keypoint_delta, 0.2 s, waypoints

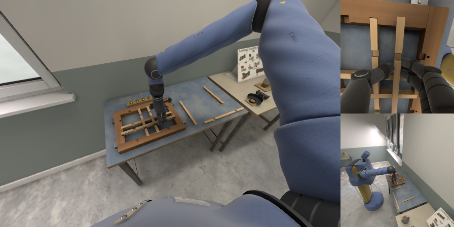R -67 588 480, 1 100 -4, 40 -4 -92, 9, tips 0 -16 175, 15 15 177, -15 15 178. Base. Head -5 47. Camera 644, 0 74 68, 100 0 0

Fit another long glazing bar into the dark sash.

R502502499503500491496501509t500526487i500478490m500475488 B500500500
